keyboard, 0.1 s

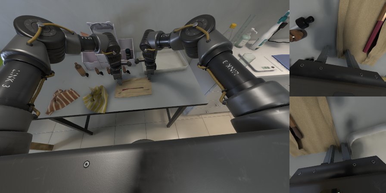R 33 545 517, 0 100 0, -10 0 100, 22. L -179 545 479, 0 100 0, 10 0 -100, 50. Base. Head -5 58. Camera 559, 0 85 53, 100 0 0

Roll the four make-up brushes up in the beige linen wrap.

L> w1 x6
